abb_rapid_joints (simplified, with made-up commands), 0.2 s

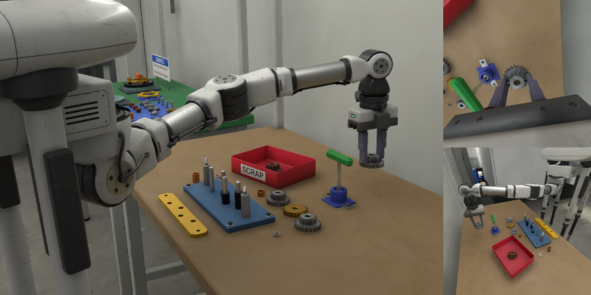R joints -17 101 92 46 80 96 79, 918 -79 924, 0 -1 -100, 95 -31 0, 38. Torso joints 557. Base. Camera -105 -815 1340, 58 76 -30, 79 -62 -5
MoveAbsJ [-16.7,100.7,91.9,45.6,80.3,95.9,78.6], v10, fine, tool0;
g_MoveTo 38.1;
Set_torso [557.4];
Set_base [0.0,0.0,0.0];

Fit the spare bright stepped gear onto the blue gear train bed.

MoveAbsJ [-19.7,104.4,89.9,49.0,78.4,99.3,77.6], v300, fine, tool0;
g_MoveTo 27.1;
